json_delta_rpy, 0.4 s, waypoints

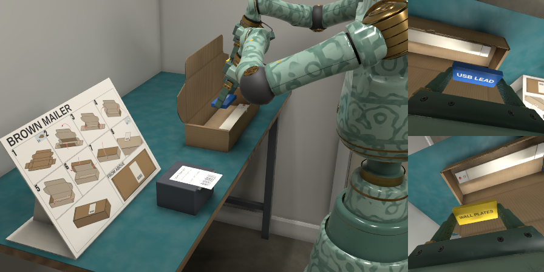R 519 -235 214, 33 -5 -94, 12 99 -1, 89. L 496 -4 152, 42 -2 -91, 7 100 1, 98. Base. Camera 125 1339 688, 28 -86 -43, -95 -31 1

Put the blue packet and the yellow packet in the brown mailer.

{"right": {"position": {"x": 26.2, "y": 20.2, "z": -119.6}, "rotation": {"roll": 1.2, "pitch": 3.8, "yaw": 4.7}, "grip": 0.71}, "left": {"position": {"x": 53.0, "y": -34.7, "z": -67.7}, "rotation": {"roll": -0.6, "pitch": -0.9, "yaw": 1.4}, "grip": 0.80}, "base": {"forward": -0.2, "left": -0.1, "turn_left": 0.0}}
